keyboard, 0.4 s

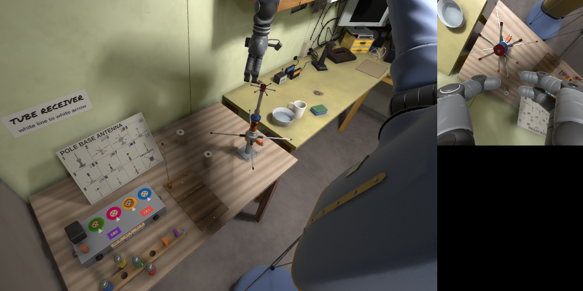R 171 527 860, -2 100 -6, -26 -6 -96, 32, tips 0 -28 159, 15 27 160, -15 26 160. Base. Camera 1837, 5 74 67, 100 -6 0

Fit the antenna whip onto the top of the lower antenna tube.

> a36 r8 s6 k1 q4 j1 x1
